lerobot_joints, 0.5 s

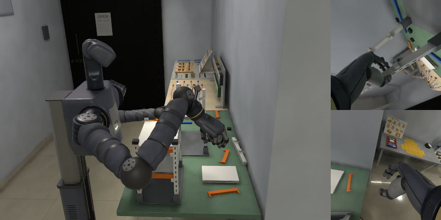R joints 80 52 -52 115 67 -98 77, 532 -210 386, 1 28 -96, 94 -32 -8, 40, tips 15 20 125, 24 74 125, 6 75 125, -10 40 67, -22 39 59. L joints -29 40 24 112 -38 -48 -7, 389 665 207, 4 100 -3, -100 4 3, 15, tips 15 -31 124, 24 -61 125, 5 -61 124, -10 -42 56, -22 -42 51. Torso joints 771. Base. Camera 429 -1212 903, -6 93 -36, 100 5 -4
{"right_j1.pos": 79.5, "right_j2.pos": 52.0, "right_j3.pos": -52.3, "right_j4.pos": 115.0, "right_j5.pos": 66.6, "right_j6.pos": -98.1, "right_j7.pos": 77.1, "right_grip.pos": 41, "right_thumb_x.pos": 15.1, "right_thumb_y.pos": 19.5, "right_thumb_z.pos": 124.7, "right_index_x.pos": 23.7, "right_index_y.pos": 74.1, "right_index_z.pos": 125.2, "right_middle_x.pos": 6.0, "right_middle_y.pos": 74.6, "right_middle_z.pos": 125.1, "right_ring_x.pos": -9.8, "right_ring_y.pos": 40.0, "right_ring_z.pos": 66.6, "right_little_x.pos": -21.7, "right_little_y.pos": 39.1, "right_little_z.pos": 59.3, "left_j1.pos": -28.7, "left_j2.pos": 40.4, "left_j3.pos": 24.4, "left_j4.pos": 112.0, "left_j5.pos": -37.7, "left_j6.pos": -48.4, "left_j7.pos": -7.0, "left_grip.pos": 16, "left_thumb_x.pos": 15.3, "left_thumb_y.pos": -31.1, "left_thumb_z.pos": 123.8, "left_index_x.pos": 23.9, "left_index_y.pos": -61.5, "left_index_z.pos": 125.3, "left_middle_x.pos": 5.2, "left_middle_y.pos": -61.2, "left_middle_z.pos": 124.5, "left_ring_x.pos": -10.1, "left_ring_y.pos": -42.4, "left_ring_z.pos": 56.1, "left_little_x.pos": -21.9, "left_little_y.pos": -41.6, "left_little_z.pos": 51.2, "t1.pos": 770.6, "forward.pos": 0.0, "left.pos": 0.0, "turn_left.pos": 0.0}

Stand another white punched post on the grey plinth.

{"right_j1.pos": 79.5, "right_j2.pos": 52.1, "right_j3.pos": -52.3, "right_j4.pos": 115.1, "right_j5.pos": 66.7, "right_j6.pos": -98.0, "right_j7.pos": 77.1, "right_grip.pos": 41, "right_thumb_x.pos": 14.4, "right_thumb_y.pos": 19.6, "right_thumb_z.pos": 124.2, "right_index_x.pos": 23.7, "right_index_y.pos": 74.3, "right_index_z.pos": 125.2, "right_middle_x.pos": 6.5, "right_middle_y.pos": 74.5, "right_middle_z.pos": 125.1, "right_ring_x.pos": -9.8, "right_ring_y.pos": 40.1, "right_ring_z.pos": 66.6, "right_little_x.pos": -21.3, "right_little_y.pos": 39.4, "right_little_z.pos": 59.9, "left_j1.pos": -27.7, "left_j2.pos": 38.7, "left_j3.pos": 23.2, "left_j4.pos": 110.2, "left_j5.pos": -40.7, "left_j6.pos": -46.9, "left_j7.pos": -5.5, "left_grip.pos": 1, "left_thumb_x.pos": 15.6, "left_thumb_y.pos": -45.4, "left_thumb_z.pos": 119.6, "left_index_x.pos": 22.8, "left_index_y.pos": -54.6, "left_index_z.pos": 123.2, "left_middle_x.pos": 5.3, "left_middle_y.pos": -54.0, "left_middle_z.pos": 121.5, "left_ring_x.pos": -10.6, "left_ring_y.pos": -42.0, "left_ring_z.pos": 56.6, "left_little_x.pos": -21.2, "left_little_y.pos": -40.8, "left_little_z.pos": 51.8, "t1.pos": 770.6, "forward.pos": 0.0, "left.pos": 0.0, "turn_left.pos": 0.0}
